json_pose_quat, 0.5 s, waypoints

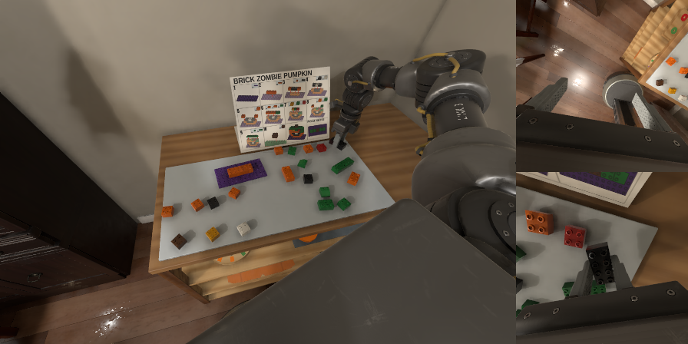R 494 -644 60, 1 0 -100, 20 -98 0, 31. L 495 404 375, 0 0 -100, 0 -100 0, 110. Base. Head -30 50. Camera 117 -39 617, 56 -32 -77, -50 -87 0
{"right": {"position": [0.494, -0.644, 0.060], "rotation": [0.002, 0.995, 0.101, 0.002], "gripper": 0.031}, "left": {"position": [0.495, 0.404, 0.375], "rotation": [0.000, -1.000, -0.001, 0.001], "gripper": 0.110}, "base": [0.000, 0.000, 0.000], "head": [-0.524, 0.873]}

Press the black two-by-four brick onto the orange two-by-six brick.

{"right": {"position": [0.521, -0.527, 0.109], "rotation": [-0.002, 0.964, 0.266, -0.001], "gripper": 0.000}, "left": {"position": [0.495, 0.405, 0.375], "rotation": [0.000, -1.000, -0.001, 0.000]}, "base": [0.000, 0.000, -0.001]}
